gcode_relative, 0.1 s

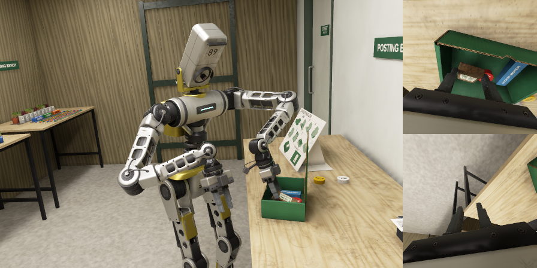R 401 -216 927, 37 -3 -93, 9 100 0, 30. L 426 65 886, 30 16 -94, -46 89 0, 55. Base. Camera 1137 -961 1476, -72 65 -25, 68 73 -8

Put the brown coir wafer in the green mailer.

T2 G91 G1 X0.2 Y-0.5 Z-12.8 A0.0 B0.0 C0.0 S51.3
